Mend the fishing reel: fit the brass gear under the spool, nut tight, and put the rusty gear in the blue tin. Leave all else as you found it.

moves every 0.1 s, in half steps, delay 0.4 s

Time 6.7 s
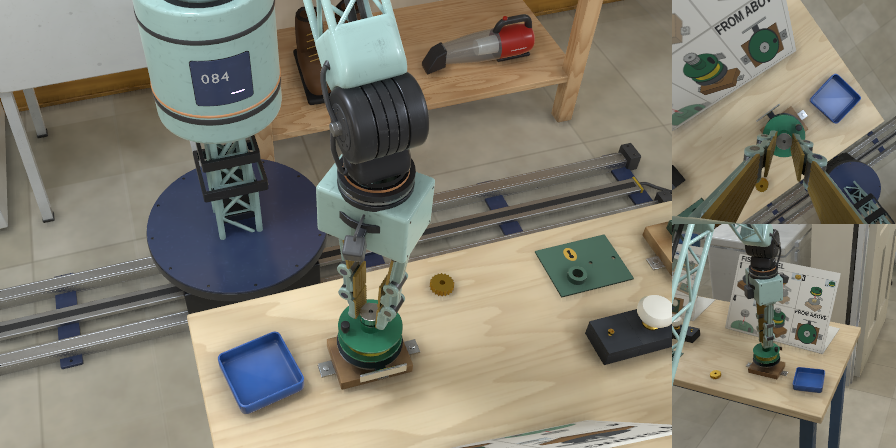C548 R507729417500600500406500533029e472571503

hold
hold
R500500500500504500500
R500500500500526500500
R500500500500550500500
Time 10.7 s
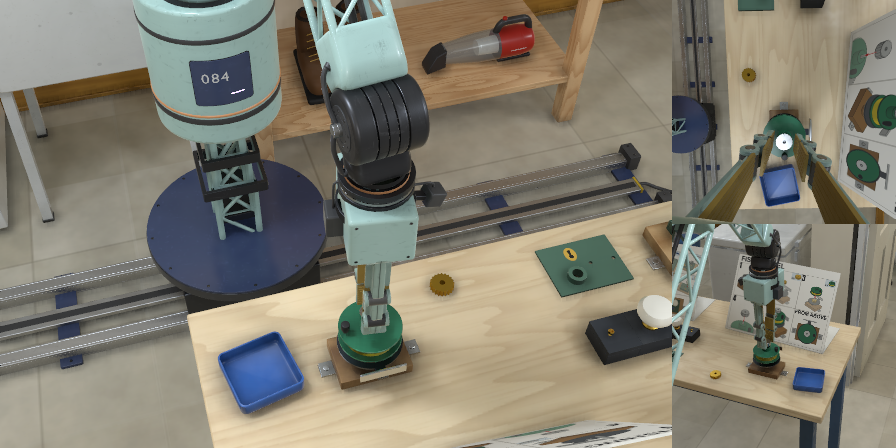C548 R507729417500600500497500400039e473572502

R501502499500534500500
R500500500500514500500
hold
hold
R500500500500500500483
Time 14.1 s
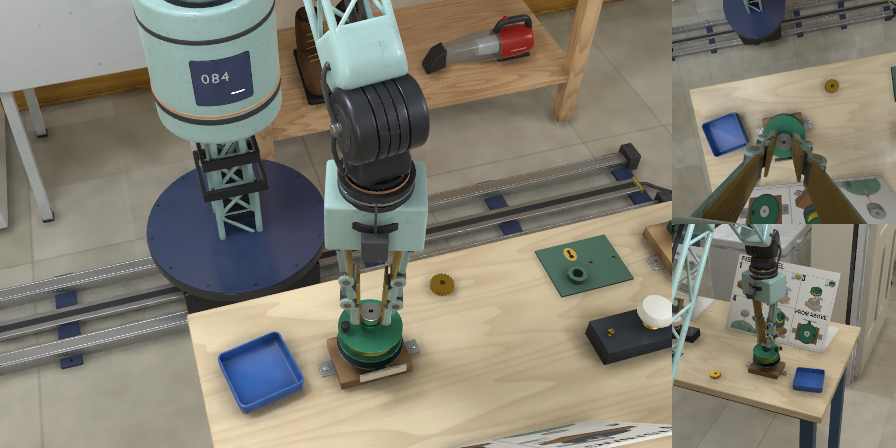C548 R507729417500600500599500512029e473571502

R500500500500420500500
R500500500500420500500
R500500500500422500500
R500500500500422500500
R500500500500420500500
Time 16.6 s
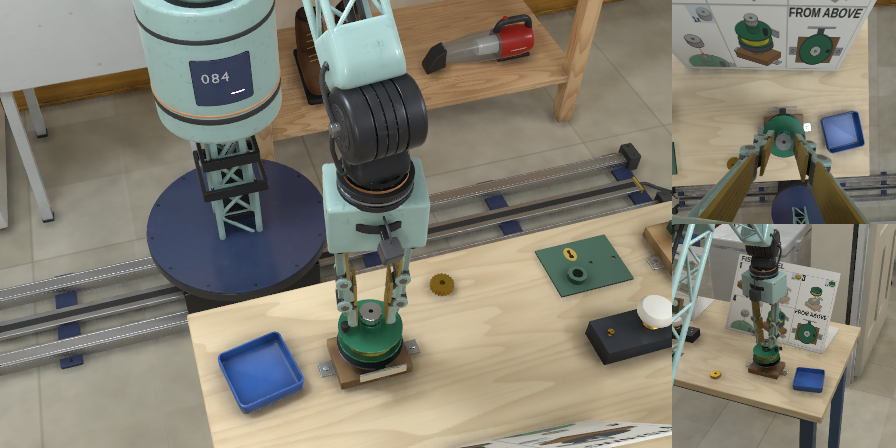C548 R507729416500600500400500492039e472571502

R500500500500578500500
R500500500500578500500
R500500500500580500500
R500500500500580500500
R500500500500580500500
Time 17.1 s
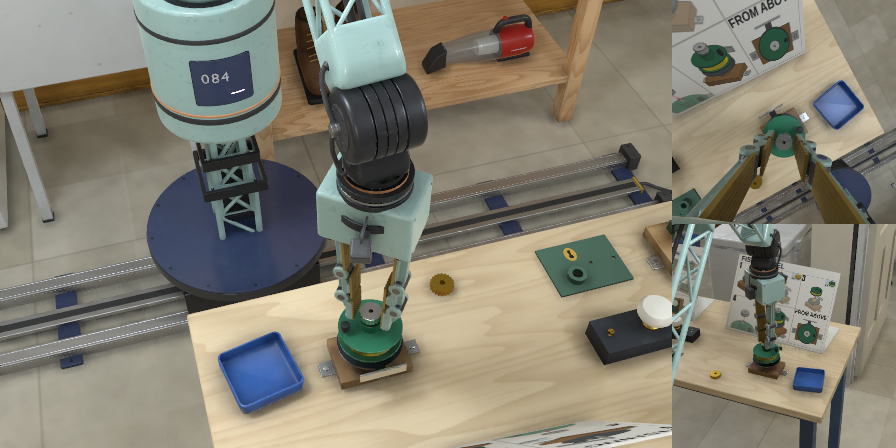C548 R507729416500600500413500550039e472571502

R500500500500578500500
R500500500500578500500
R500500500500580500500
R500500500500580500500
R500500500500578500500
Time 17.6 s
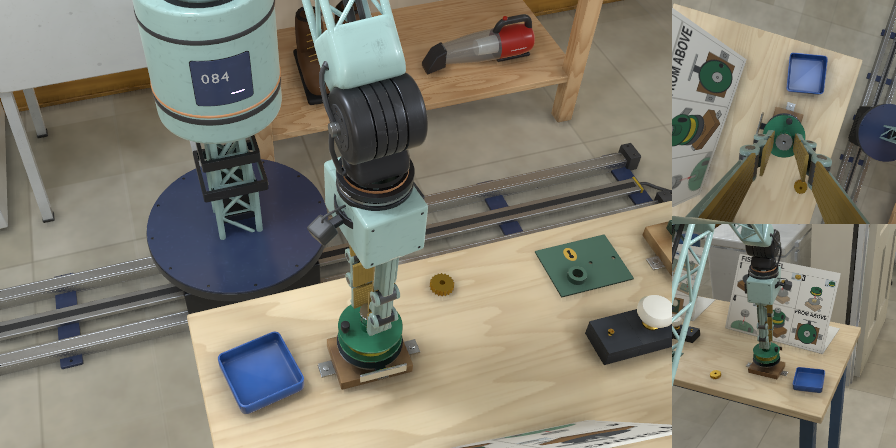C548 R507729416500600500472500596039e472571503

R500500500500578500500
R500500500500580500500
R500500500500580500500
R500500500500578500500
R500500500500578500500
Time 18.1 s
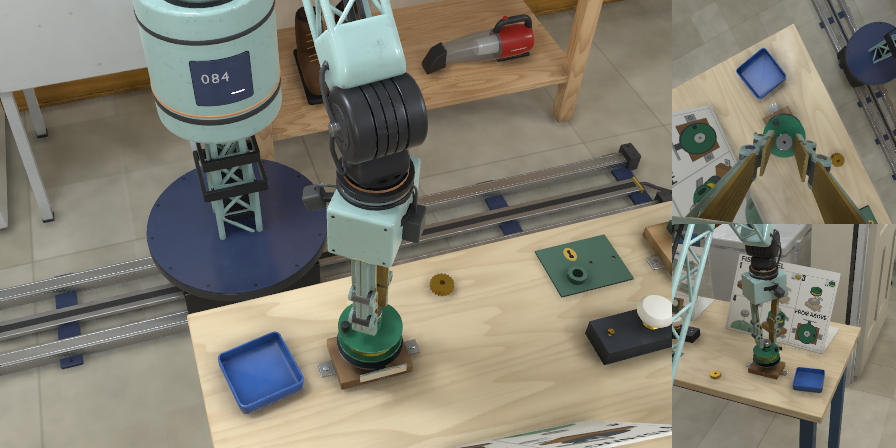C548 R507729416500600500546500589039e472571503

R500500500501580499500
R500500500501580499500
R500500500500578500500
R501500501500578500500
R501500501500580500500
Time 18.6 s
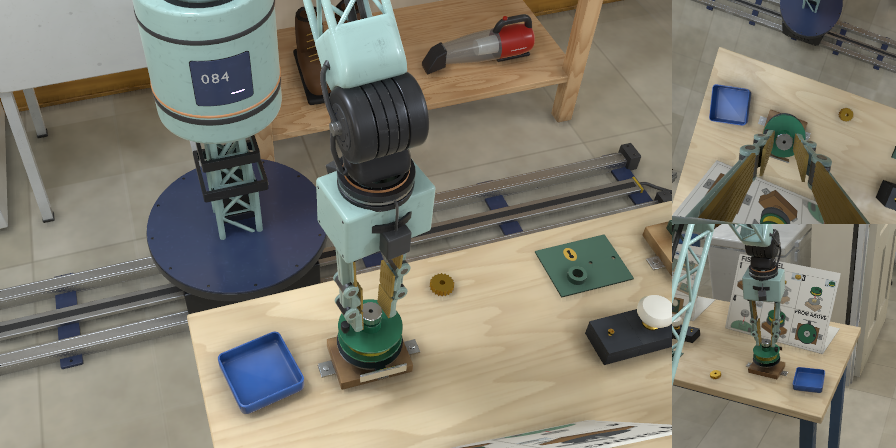C548 R507729416500600500595500532039e472571503

R500500500500580500500
R500500500500578500500
R500500500500578500500
R500500500500578500500
R500500500500580500500
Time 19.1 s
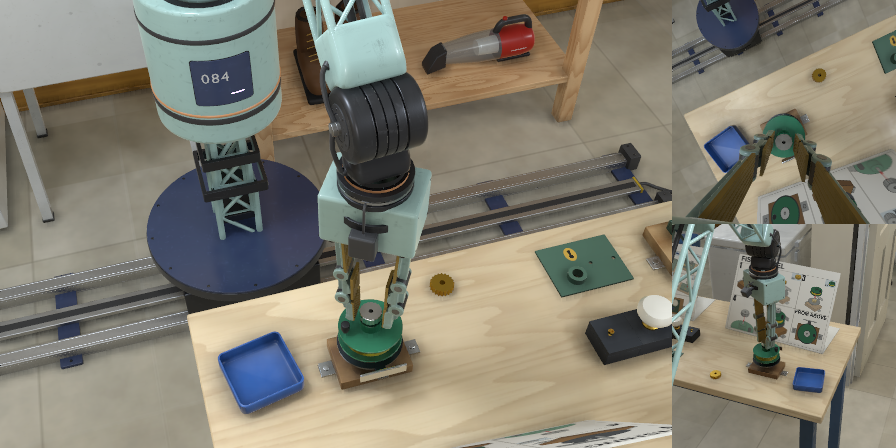C548 R507729417500600500591500458039e472571503

R500500500500580500500
R500500500500578500500
R500500500500578500500
R500500500500580500500
R500500500500578500500
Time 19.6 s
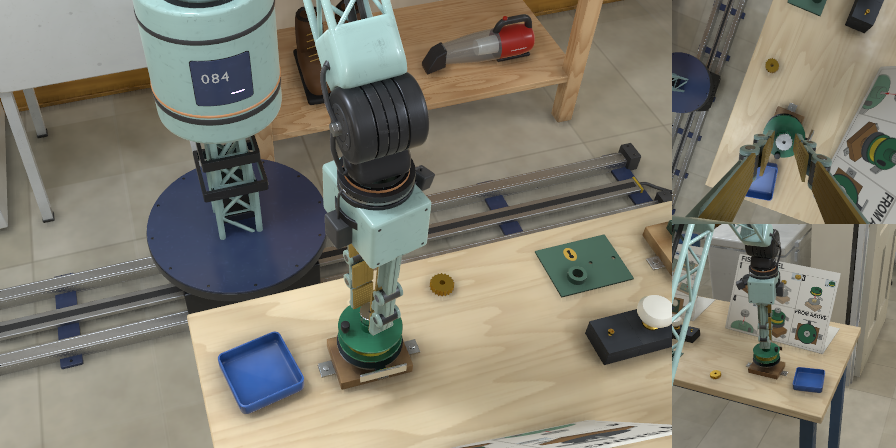C548 R507729417500600500536500407039e473571503

R500500500500578500500
R500500500500564500500
R500500500500546500500
R500500500500526500500
hold
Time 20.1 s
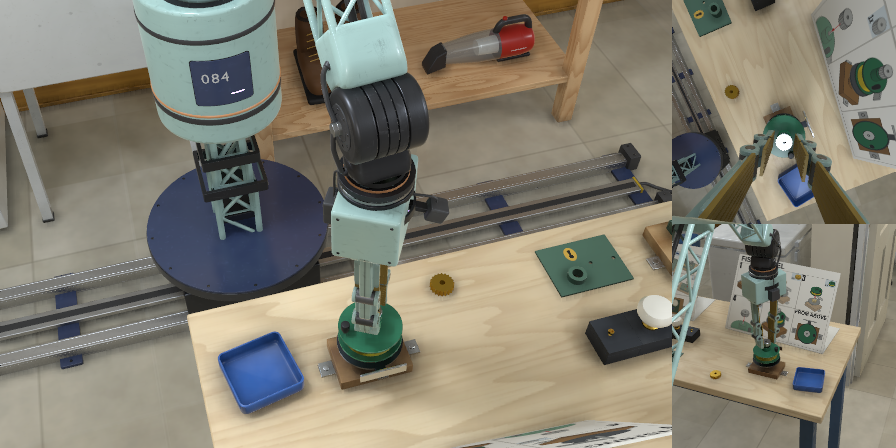C548 R507729417500600500462500407039e473571502

R500500500500500500500
R500500500500500500483
hold
hold
hold
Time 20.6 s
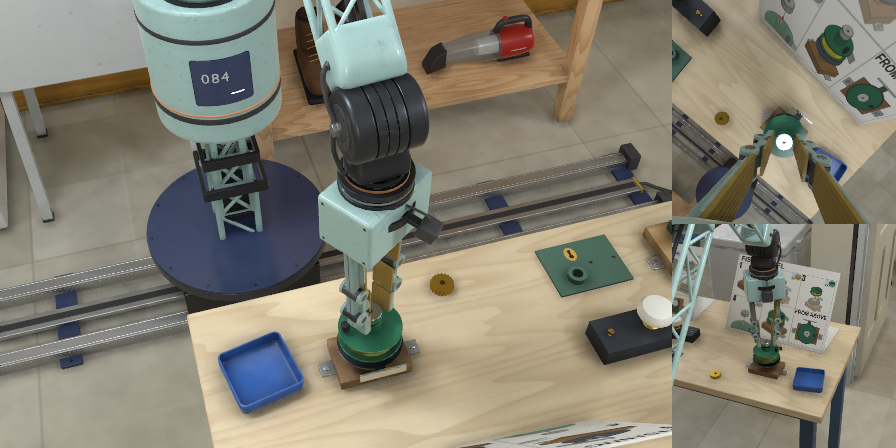C548 R507729417500600500436500423039e473571502

hold
hold
R500500500500474500492
R500500500500448500500
R500500500500432500500
R500500500500426500500
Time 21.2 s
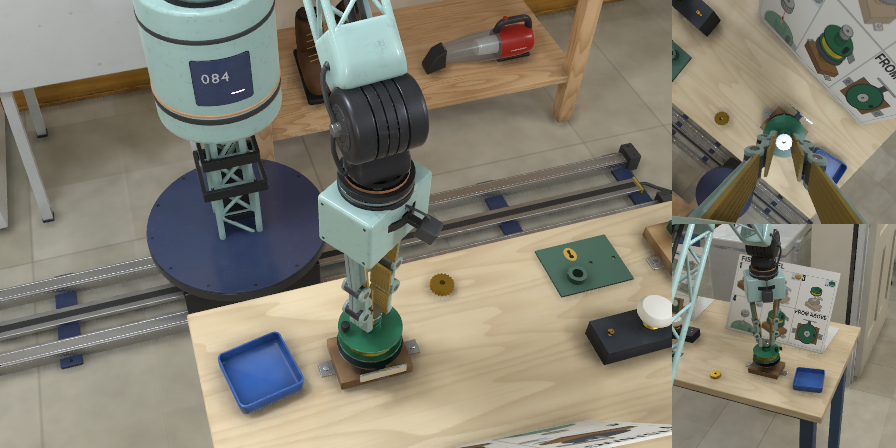C548 R507729416500600500436500423029e473571502

R500500500500422500500
R500500500500420500500
R500500500500420500500
R500500500500422500500
R500500500500422500500
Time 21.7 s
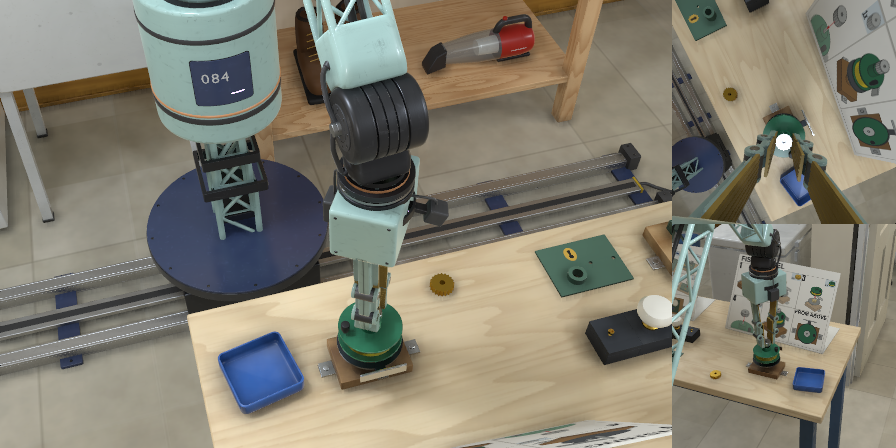C548 R507729416500600500486500401029e472571502

R500500500500420500500
R500500500500420500500
R500500500500420500500
R500500500500422500500
R500500500500420500500
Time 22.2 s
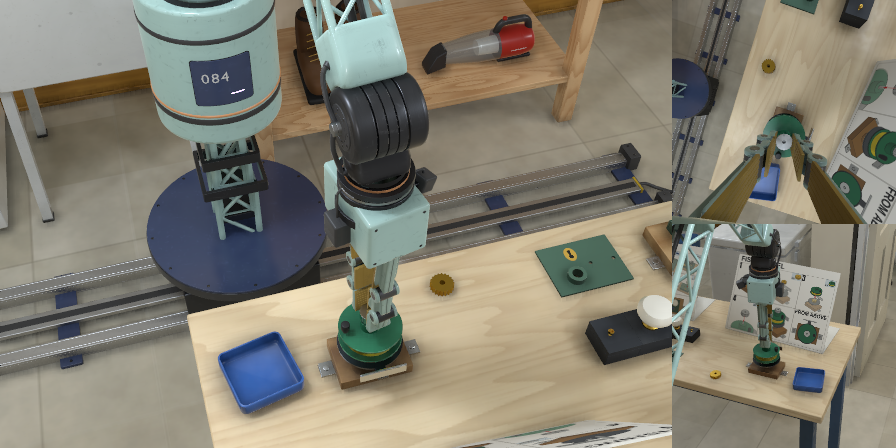C548 R507729416500600500558500419029e472571503

R500500500500420500500
R500500500500422500500
R500500500500422500500
R500500500500420500500
R500500500500420500500
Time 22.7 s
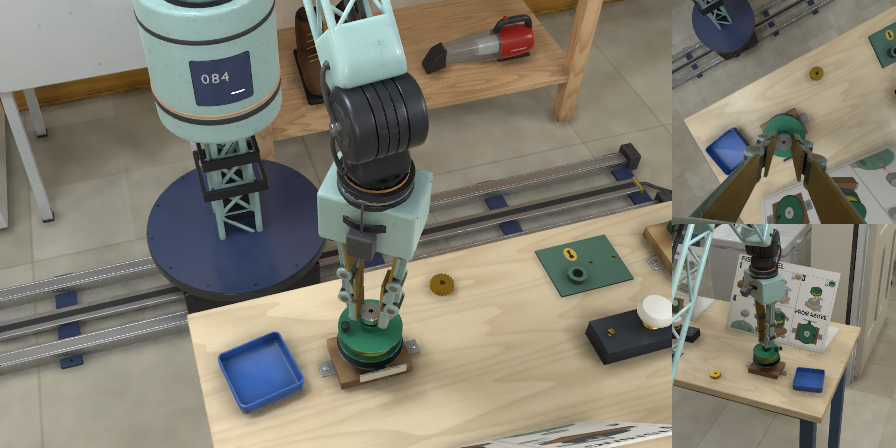C548 R507729417500600500598500482029e472571503

R500500500500420500500
R500500500500420500500
R500500500500422500500
R500500500500422500500
R500500500500420500500
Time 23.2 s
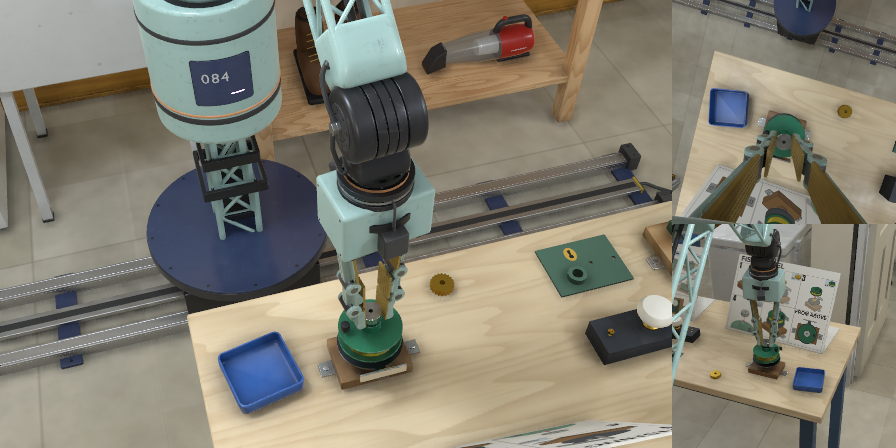C548 R507729417500600500583500555029e472571503

R500500500500420500500
R500500500500420500500
R500500500500422500500
R500500500500422500500
R500500500500420500500
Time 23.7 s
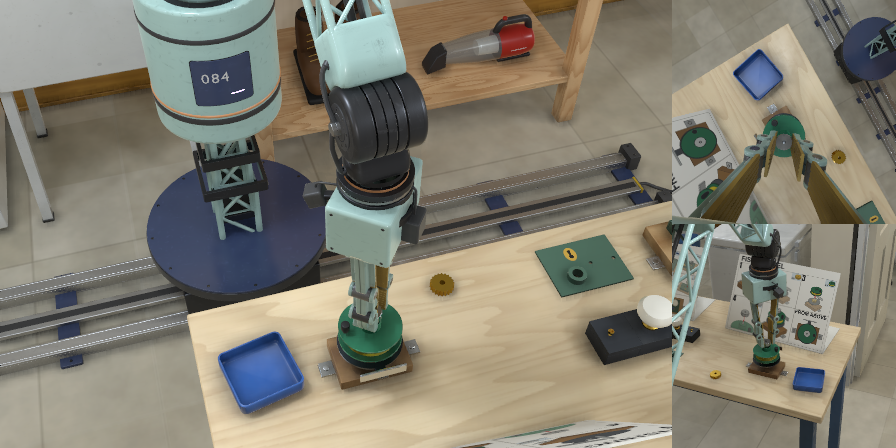C548 R507729416500600500522500598029e472571503

R500500500500420500500
R500500500500420500500
R500500500500422500500
R500500500500422500500
R500500500500422500500
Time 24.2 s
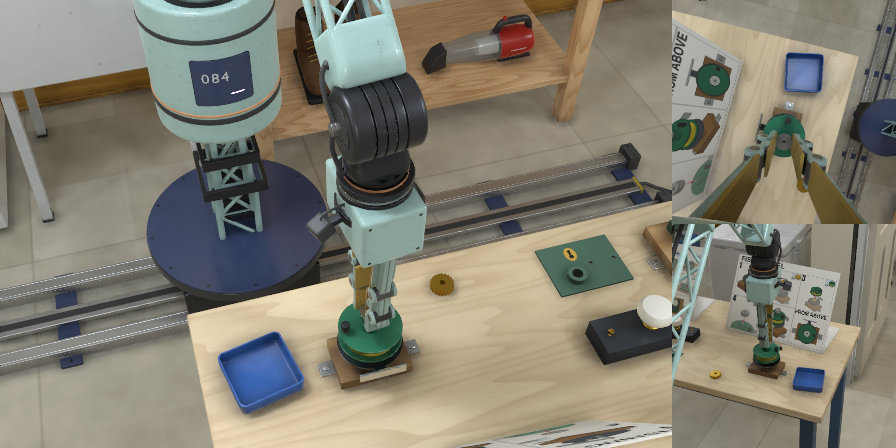C548 R507729416500600500449500586029e472571503

R500500500500420500500
R500500500500428500500
R500500500500446500500
R500500500500466500510
R500500500500484500500
